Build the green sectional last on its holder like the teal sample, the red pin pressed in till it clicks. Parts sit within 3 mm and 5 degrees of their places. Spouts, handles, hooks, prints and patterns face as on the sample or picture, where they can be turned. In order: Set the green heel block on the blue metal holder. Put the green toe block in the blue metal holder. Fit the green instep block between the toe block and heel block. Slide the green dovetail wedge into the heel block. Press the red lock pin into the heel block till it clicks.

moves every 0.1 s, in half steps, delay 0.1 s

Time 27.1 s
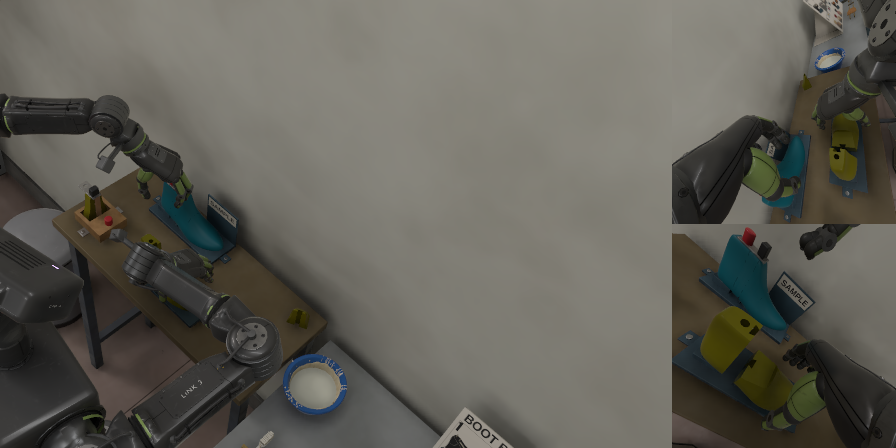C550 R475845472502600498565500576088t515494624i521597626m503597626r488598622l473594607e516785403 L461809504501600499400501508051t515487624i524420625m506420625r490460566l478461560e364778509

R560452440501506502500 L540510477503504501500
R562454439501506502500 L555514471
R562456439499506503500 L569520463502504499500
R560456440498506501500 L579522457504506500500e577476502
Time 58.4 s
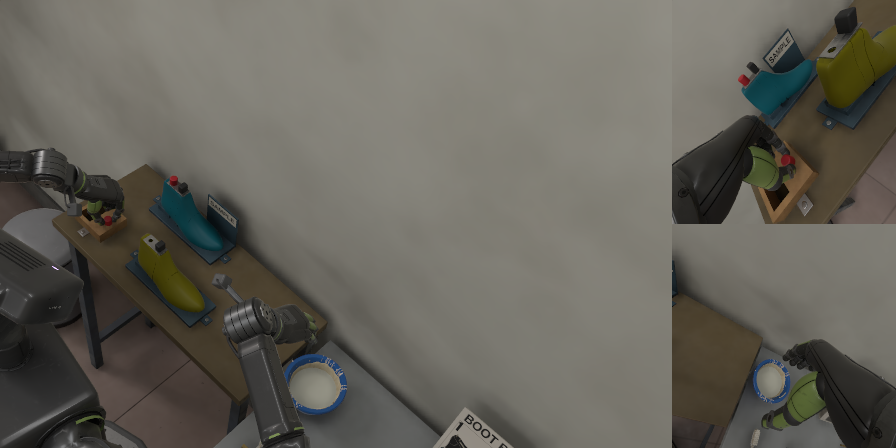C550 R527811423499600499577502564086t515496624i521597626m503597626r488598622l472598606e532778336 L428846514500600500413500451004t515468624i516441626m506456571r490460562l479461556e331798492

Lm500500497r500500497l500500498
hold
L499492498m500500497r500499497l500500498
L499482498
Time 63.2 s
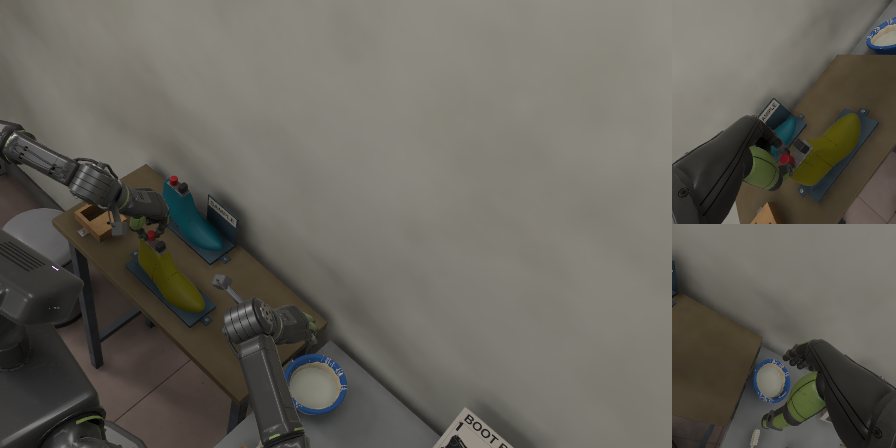C550 R527811423499600499577502564086t515496624i521597626m503597626r488598622l472598606e532778336 L457823489501600502413502451003t515466624i516441626m507455563r490457556l478458552e368788512

L498526501
L498530501
L498534501
hold
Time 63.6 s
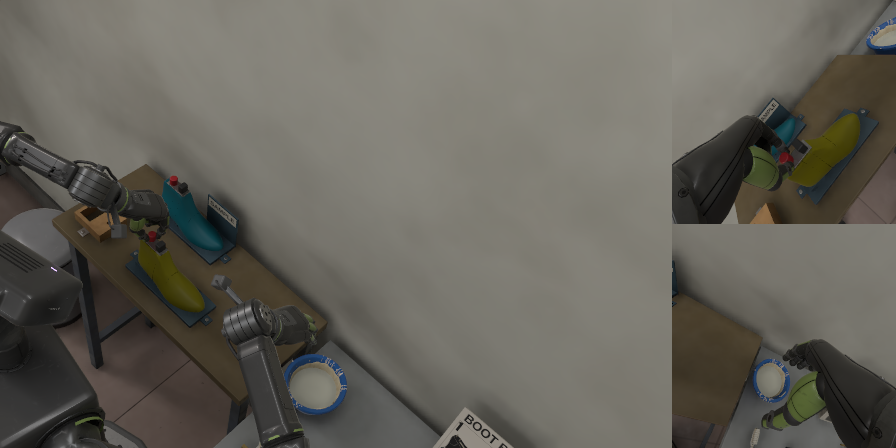C550 R527811423499600500577501564086t515496624i521597626m503597626r488598622l472598606e532778336 L457824488502600502413503451002t514464623i516439626m507455563r490457556l478458551e368789512

hold
L498510501
L498502501
L499502503
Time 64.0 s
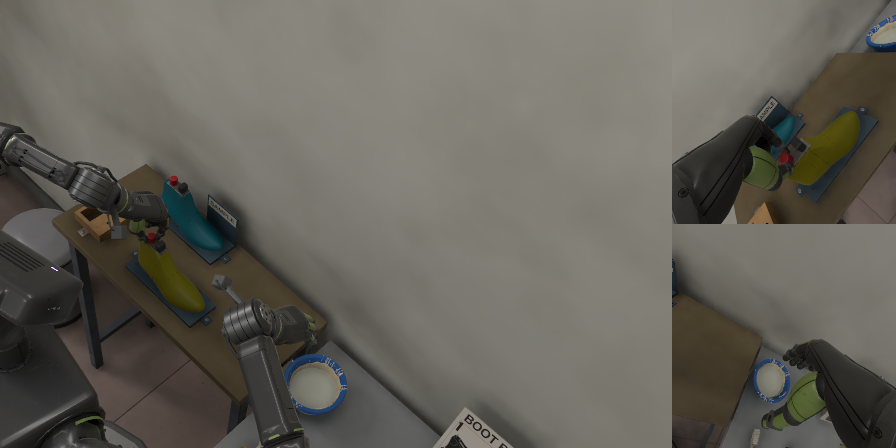C550 R527811423499600499577502564086t515496624i521597626m503597626r488598622l472598606e532778336 L457825489501600502413502451002t515464623i516439626m507455563r490457556l478458551e368789512

L498502501
hold
hold
Lt504470486i506535482
L500500500t501489497i502513496
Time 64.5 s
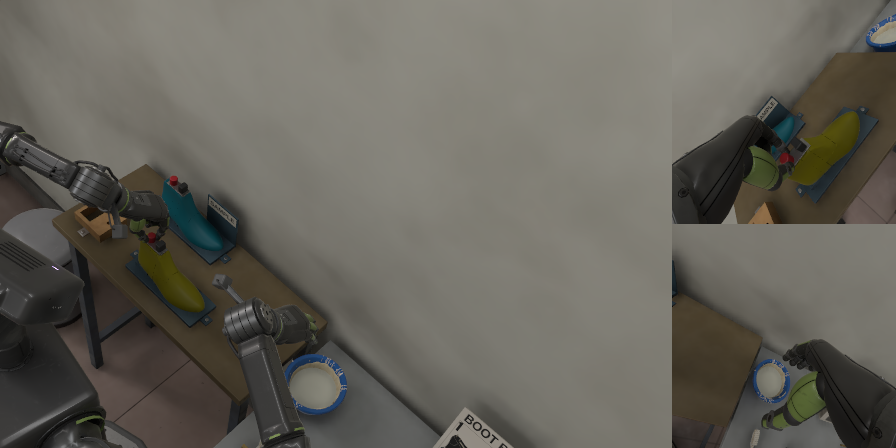C550 R527811423498600499577502564086t515496624i521597626m503597626r488598622l472598606e532778336 L457825489501600502413502451002t515465623i516440626m507455563r490457556l478458551e368789512

Lt500501500i500499500
L500496500t500502500i499496500
L499486498t500504499i499495499
L499472498t500516500i499484499m500501505r500502504l501501504
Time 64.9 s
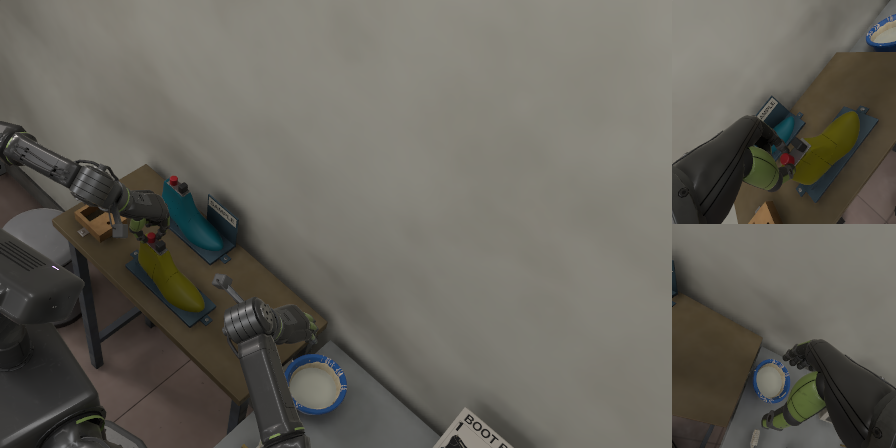C550 R527811423498600499577502564086t515496624i521597626m503597626r488598622l472598606e532778336 L457824489500600501413501451007t515468624i516437626m507455563r490457556l478458551e368789512

L498456501t500519501i499483500m500501504r500501504l500501503
L495440503t501513501i500489500m500502508r500500505l501502505
L480428509m499500506r500501505l500500503e486474492
L463426519t500501500m499500506r500501505l500500503
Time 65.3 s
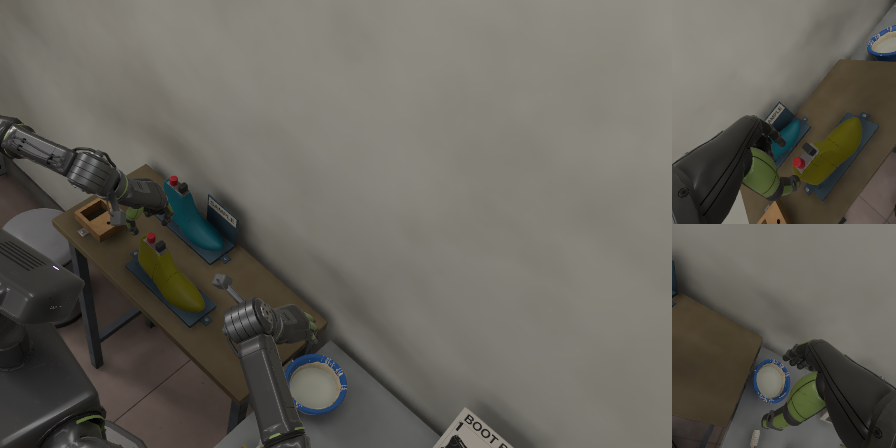C550 R527812423498600499577502564086t515496624i521597626m503597626r488598622l472598606e532778336 L456814489501600501413501452031t515485624i515421625m507457570r490458561l478460555e369786512

L445446529r500501503l500500502
L434472533m500500502r500500502
L437488531l501500501
L450494526r500500501l501500501
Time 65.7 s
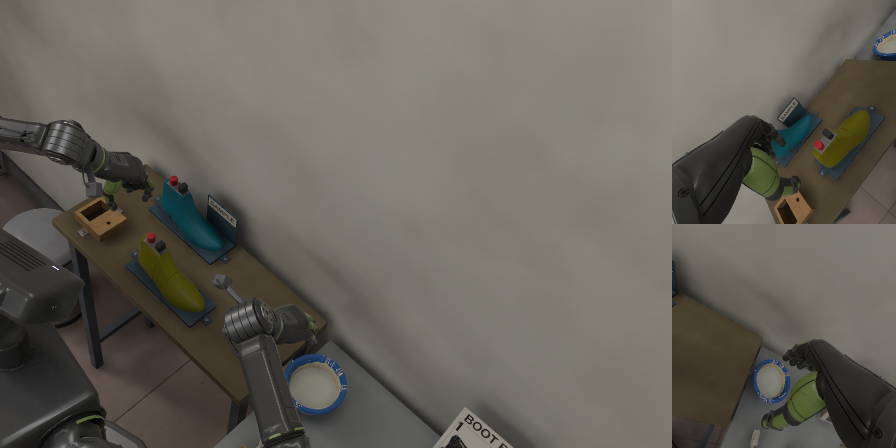C550 R527811423498600499577502564086t515496624i521597626m503597626r488598622l472598606e532778336 L442804497501600501413502451032t515486624i515421625m506457574r490459565l478460558e354787507

L466496517
L479496512l500501501
L490498506
hold
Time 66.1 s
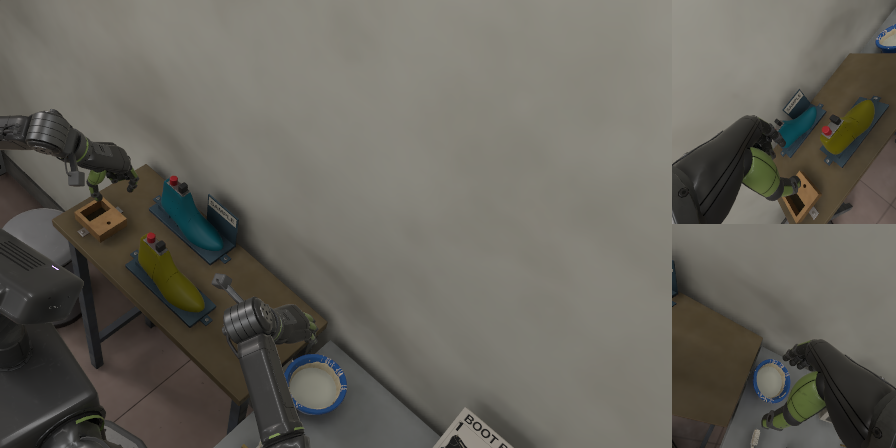C550 R527811423498600499577502564086t515496624i521597626m503597626r488598622l472598606e532778336 L436803500501600501413502452032t515486624i515421625m506457574r490460566l479461559e349790505

hold
hold
hold
hold
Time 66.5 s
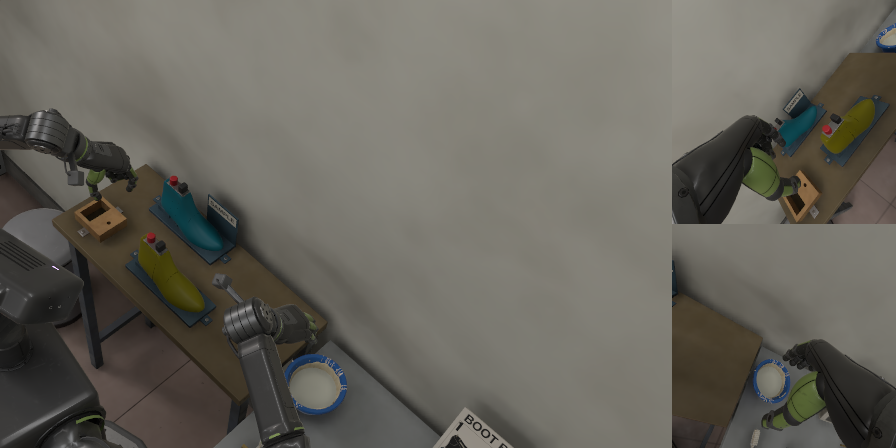C550 R527811423499600499577502564086t515496624i521597626m503597626r488598622l472598606e532778336 L436804500501600501413501452032t515486624i515421625m506457574r490460566l478461559e348790505

L501498497
hold
L502498499
hold
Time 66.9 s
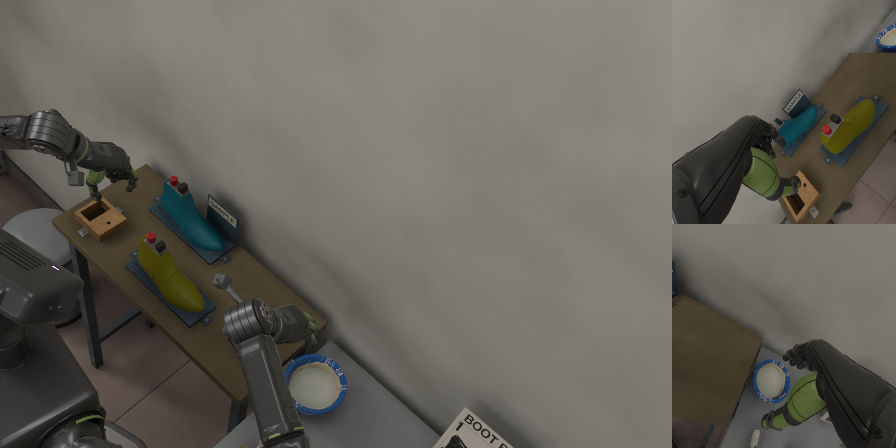C550 R527811423499600499577502564086t515496624i521597626m503597626r488598622l472598606e532778336 L436804499501600501413501452032t515486624i515421625m506457574r490460566l478461559e349790505

hold
hold
hold
hold
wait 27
done
